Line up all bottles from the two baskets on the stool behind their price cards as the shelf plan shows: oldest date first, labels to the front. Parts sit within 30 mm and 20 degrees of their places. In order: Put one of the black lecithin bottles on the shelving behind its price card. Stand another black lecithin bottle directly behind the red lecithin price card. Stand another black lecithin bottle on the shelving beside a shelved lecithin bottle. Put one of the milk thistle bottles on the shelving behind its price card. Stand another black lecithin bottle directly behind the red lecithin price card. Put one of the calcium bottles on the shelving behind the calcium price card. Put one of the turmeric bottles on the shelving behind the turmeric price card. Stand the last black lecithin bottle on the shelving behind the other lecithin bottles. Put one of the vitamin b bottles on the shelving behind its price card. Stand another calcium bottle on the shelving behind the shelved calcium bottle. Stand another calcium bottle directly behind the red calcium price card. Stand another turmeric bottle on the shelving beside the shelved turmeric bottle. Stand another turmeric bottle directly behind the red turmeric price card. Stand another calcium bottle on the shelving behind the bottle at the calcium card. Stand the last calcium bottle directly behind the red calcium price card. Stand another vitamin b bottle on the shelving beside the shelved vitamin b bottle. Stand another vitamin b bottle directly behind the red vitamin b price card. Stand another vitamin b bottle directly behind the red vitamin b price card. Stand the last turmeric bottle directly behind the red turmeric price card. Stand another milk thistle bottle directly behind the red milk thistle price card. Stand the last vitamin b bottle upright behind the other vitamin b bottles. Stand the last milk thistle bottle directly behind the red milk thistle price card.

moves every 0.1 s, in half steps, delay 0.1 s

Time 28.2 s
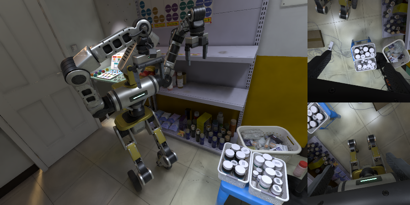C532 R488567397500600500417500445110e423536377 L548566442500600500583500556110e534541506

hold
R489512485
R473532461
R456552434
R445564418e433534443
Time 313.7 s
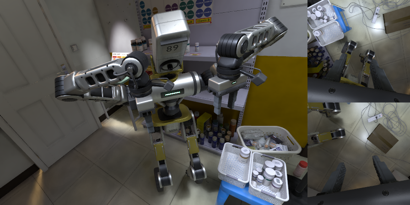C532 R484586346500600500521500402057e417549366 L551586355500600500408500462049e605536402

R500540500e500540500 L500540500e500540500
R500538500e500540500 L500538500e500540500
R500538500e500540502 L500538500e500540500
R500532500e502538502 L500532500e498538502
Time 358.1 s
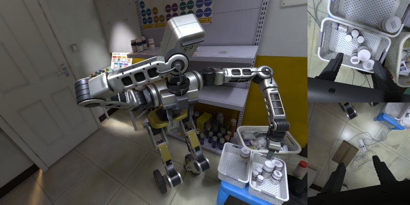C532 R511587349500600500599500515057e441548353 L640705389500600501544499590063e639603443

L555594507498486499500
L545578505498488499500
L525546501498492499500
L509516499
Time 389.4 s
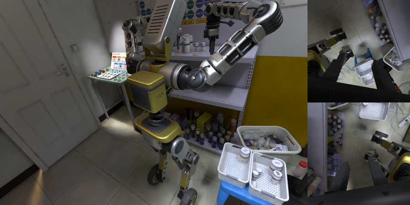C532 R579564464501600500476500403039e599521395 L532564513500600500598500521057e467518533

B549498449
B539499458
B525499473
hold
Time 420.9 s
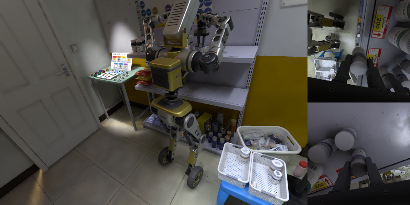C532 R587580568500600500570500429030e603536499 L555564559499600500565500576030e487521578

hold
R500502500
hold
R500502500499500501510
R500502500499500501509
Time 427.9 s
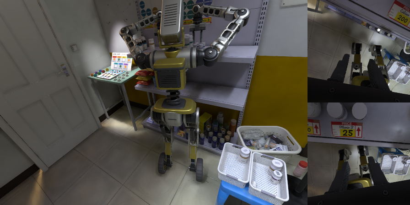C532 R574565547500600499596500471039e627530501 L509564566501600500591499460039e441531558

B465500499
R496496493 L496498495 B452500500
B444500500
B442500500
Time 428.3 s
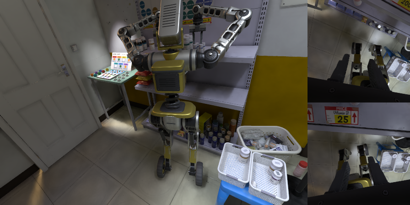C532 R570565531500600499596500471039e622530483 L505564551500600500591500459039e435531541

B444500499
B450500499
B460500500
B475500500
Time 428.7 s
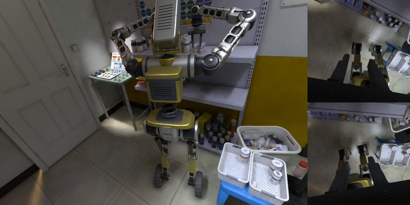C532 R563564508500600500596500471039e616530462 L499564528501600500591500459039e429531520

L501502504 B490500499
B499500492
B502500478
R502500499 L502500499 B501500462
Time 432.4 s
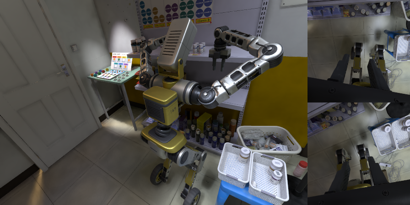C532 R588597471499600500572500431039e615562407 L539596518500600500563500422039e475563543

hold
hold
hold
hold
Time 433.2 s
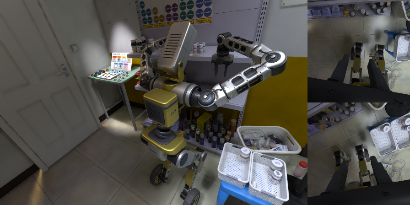C532 R594607464500600500568500427048e619569398 L539597518500600500563500422039e475563543

R550594431500514500500
R550596428500514500500
R548596429500514500500
R550596431500514500500
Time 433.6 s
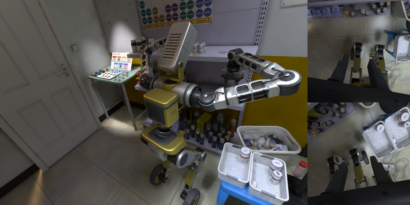C532 R605628449499600500560501420048e622585380 L539597518500600500563500422039e475563543

R550594431499514499500
R550594431499514499500
R551594429500514500500
R551596429500514500500
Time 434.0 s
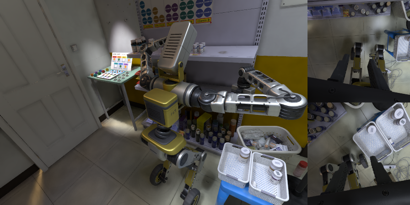C532 R616649434499600500551501414048e615600362 L539597518500600500563500422039e475563543

R551596429499514499500
R550594431499514499500
R550594431500514500500e456528459
R550596431501514499500e463524469
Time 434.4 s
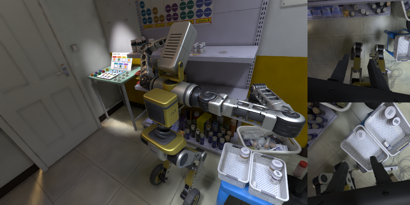C532 R627669419499600500542500409048e606607351 L539597518500600500563500422039e475563543

R550594431500514497500e473516479
R550594431499514499500e486504489
R551596429500514500500e500492497
R551594429501514499500e510488507
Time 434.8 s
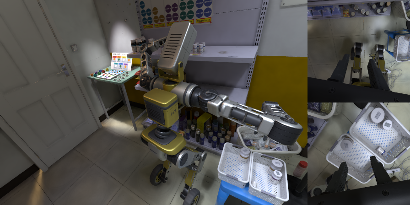C532 R638690404499600500532500405048e603608348 L539597518500600500563500422039e475563543

R550594431500514497500e523492517
R551594432499514499500e533496530
R551594432500514500500
R551592432501514499500
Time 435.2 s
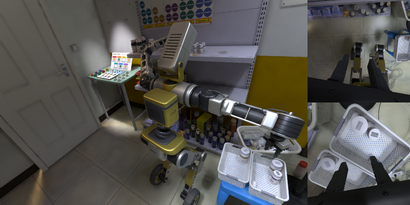C532 R649711390499600500523500403048e609607354 L539597518500600500563500422039e475563543

R544582439501514499500e538526550
R537566452500510497500e527534541
R520536475499506499500 L500500500
R506512492
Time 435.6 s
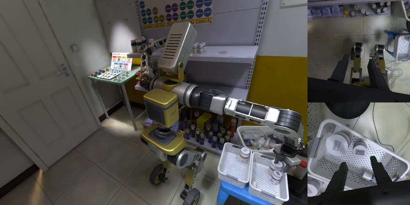C532 R656725379500600500515500401048e615613363 L539597518500600500563500422039e475563543

hold
hold
R496532501500496500500
R494564503500492500500
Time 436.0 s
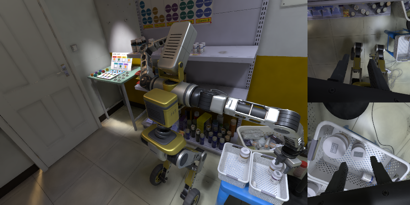C532 R656727379500600500516500401048e616614364 L539597518500600500563500422039e475563543

R496580501500492500500
R500578500
R500564500
R499548501
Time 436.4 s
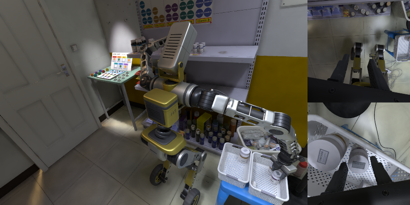C532 R656743380500600500519500402048e618627374 L539597518500600500563500422039e475563543

R500526500
hold
hold
hold
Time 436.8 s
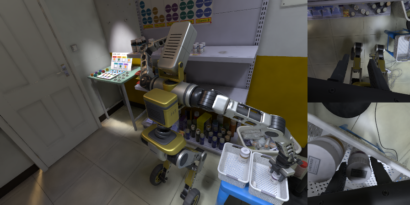C532 R656746380500600500519500402048e617631375 L539597518500600500563500422039e475563543

R500500500500500500460
R500500500500500500460
R500500500500500500460
R500500500500500500490
R500484500500500500490
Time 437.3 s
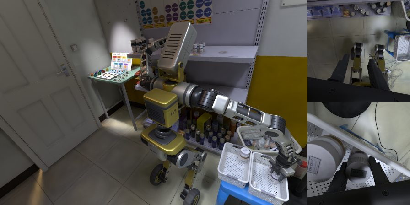C532 R656746380500600500519500402043e617630375 L539597518500600500563500422039e475563543

R500458500500500500490
R501426499
R499398499
R497380500
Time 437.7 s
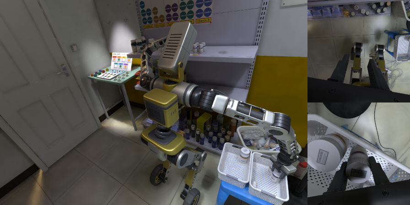C532 R656735380500600500519500402043e617617367 L539597518500600500563500422039e475563543

R497374503
R493374513501500501500
R482376527
R470382541
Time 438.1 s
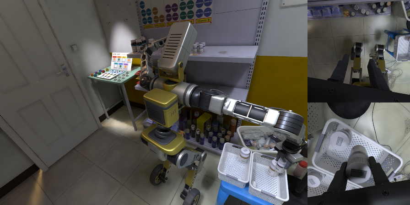C532 R654708381500600500519500402043e606606351 L539597518500600500563500422039e475563543

R463388554
R458394562
R452400568
R449404574
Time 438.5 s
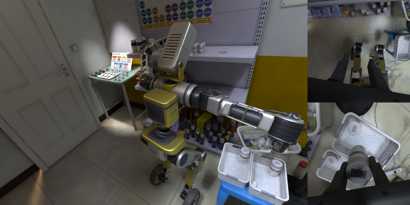C532 R646685393501600500519500402043e598602344 L539597518500600500563500422039e475563543

R446408576
R443412579
R442414581
R443414582
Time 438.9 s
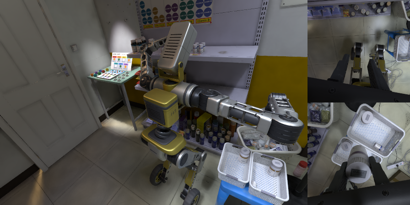C532 R634665409501600500519500402043e600602346 L539597518500600500563500422039e475563543

R443412582
R442412581
R443414579
R443414579e564486578 Le500500500
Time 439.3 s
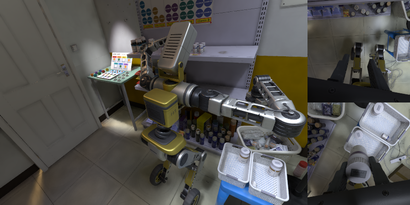C532 R622646425501600500519500402043e611603357 L539597518500600500563500422039e475563543

R443414582e562472591
R445412581
R443414579
R443414579e534444608
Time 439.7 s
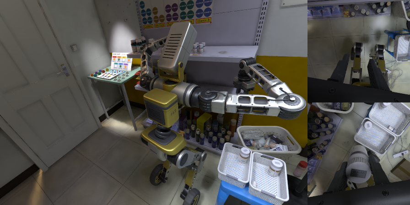C532 R609628442500600500519500402043e623596378 L539597518500600500563500422039e475563543

R443414579e514420599
R443414579e496402589
R443414579e477396582
R448418575e470410578
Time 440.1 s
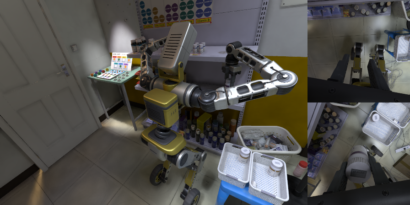C532 R599612457500600500519500402043e624582394 L539597518500600500563500422039e475563543

R455428565e466426565
R467450547e470444541
R484478521
hold
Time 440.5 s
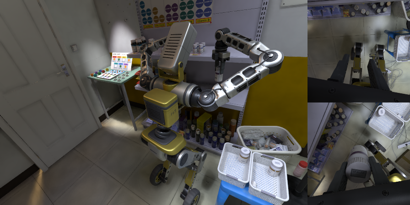C532 R588596471500600500519500402043e616564408 L539597518500600500563500422039e475563543

R501500499
hold
B500500499
B500500496
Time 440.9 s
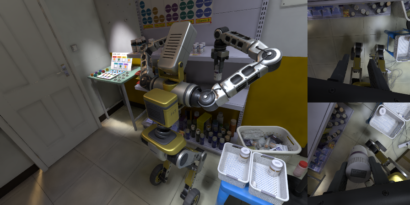C532 R588596470500600500519500402043e616564408 L539597518500600500563500422039e475563543

B500500490
B500500485
B500500479
B500500474
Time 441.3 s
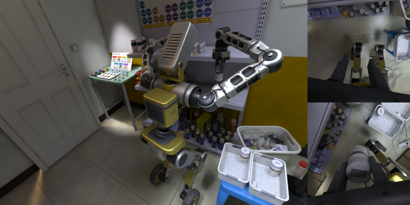C532 R590596467500600500515500401043e615564403 L543597517500600500560500420039e479563544

B500500469
R501500498 L501500498 B500500465
B500500460
B500500455
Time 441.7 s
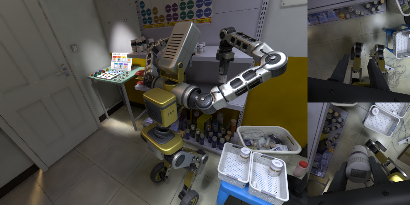C532 R593596458500600500505500400043e612564392 L551597512500600500551500414039e491563546

B500500450
B500500446
B500500442
B500500438
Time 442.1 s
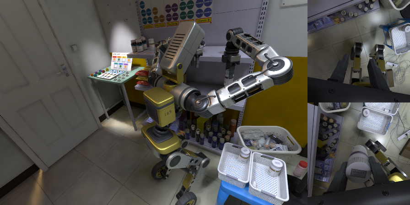C532 R595596446500600500491500400043e606564380 L562597505500600500539500408039e504563547

R500500500500502500500 B500500434
B500500431
B500500428
B500500425
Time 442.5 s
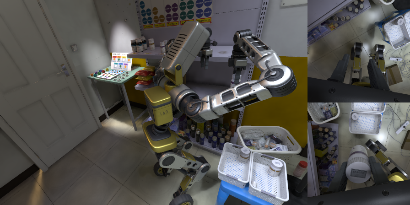C532 R596596425500600500468500405043e590564356 L577597490500600500517500401039e533563544

B500500422
R498498498 B500500420
L500500498 B500500418
B500500416
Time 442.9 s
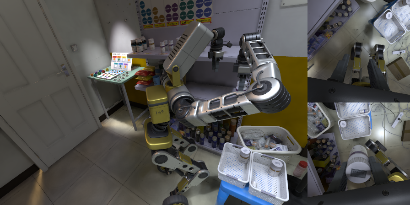C532 R591596403500600500446500416043e569564338 L588597472500600500493500400039e558563534

B500500415
B500500414
B500500413
B500500412
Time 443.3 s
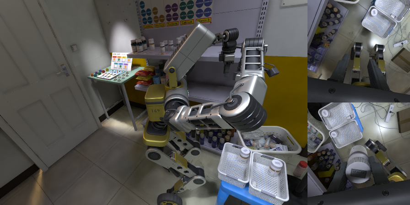C532 R580596382500600500427500432043e542564325 L595597449500600500468500405039e582563517

B500500412
B500500413
B500500413
B500500414
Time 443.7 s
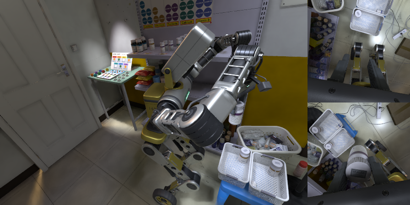C532 R565596364500600500411500453043e513564319 L596597425500600500444500417039e601563494

B500500415
B500500417
B500500419
B500500421
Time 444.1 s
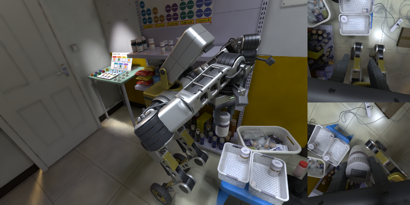C532 R548596353500600500403500474043e491564319 L592597405500600500427500431039e611563475

B500500423
B500500425
B500500428
L502500501 B500500432
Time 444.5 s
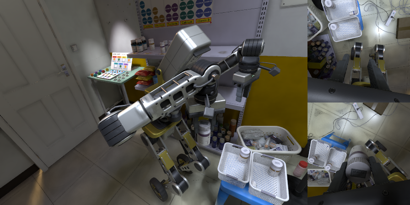C532 R526596345500600500400500499043e460564328 L582597384500600500412500452039e618563443

B500500436
R502500501 B500500439
B500500443
B500500447
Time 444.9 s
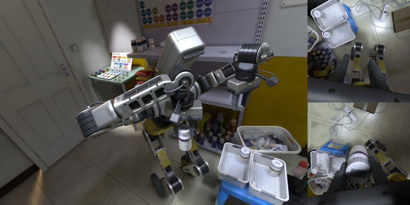C532 R512596342500600500401500516043e445564335 L573597372500600500406500467039e619563427

B500500451
B500500456
B500500461
B500500466
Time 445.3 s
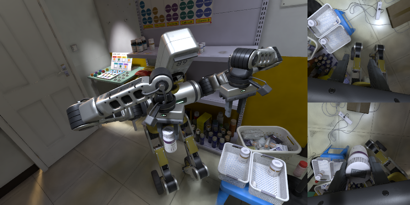C532 R497596342500600500405500531043e429564347 L563597362500600500402500482039e616563407

B500500470
B500500475
R502500499 B500500481
L502500500 B500500487
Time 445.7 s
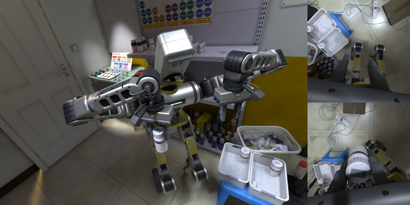C532 R491596343501600500407501538043e423564353 L557597358500600500401500489039e613563399

R502500500500498500500 B500500492
B500500496
hold
hold
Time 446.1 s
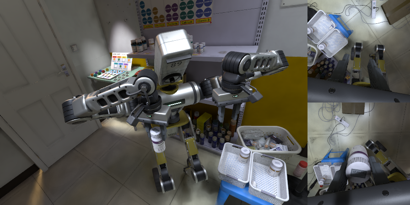C532 R489596343501600500408501539043e422564355 L556597357500600500400500491039e613563397

R500500500500472500500 L523528507500498500529
R500500500500446500500 L548556516500496500500
R502500500500436500500e500500500 L569578522500494500500
R500498500500434502500 L577590523500492500500
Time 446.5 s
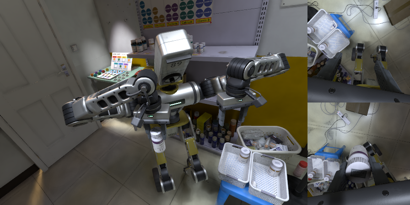C532 R489596343501600500400501508043e422565354 L565607360500600500401500488068e621570402

R500498500498434500500e500500500 L580594526500492500500
R500500500500434500500e499496504 L581596524500492500500
R500500500500436500500 L581596524500492500500
R500500500500434500500e500502498 L580596526500492500500
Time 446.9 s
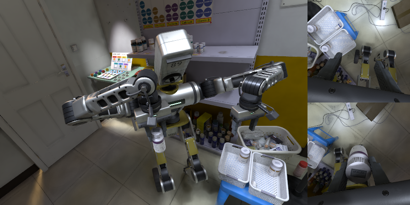C532 R489596344501600500408501460043e422565354 L582628366499600500402499482068e632586417

R500500500500434502500e499494504 L580594526500494498500
R500500500498434502500 L580594526500494498500
R500498500498434500500e501504496 L581594524500492500500
R500500500500434500500e499496504 L581594524500492500500
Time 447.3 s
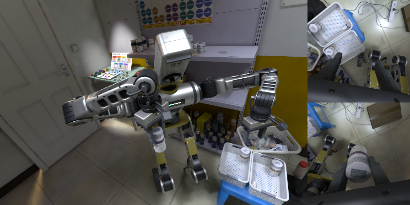C532 R489596343501600499438500421043e422566353 L599649372499600500403499477068e636599434

R500500500500436500500 L581594524500492498500
R500500500500436500500e501504496 L580596526500492498500
R500500500500434500500e500496502 L581596524500492500500
R500500500500434502500 L583594525498492500500
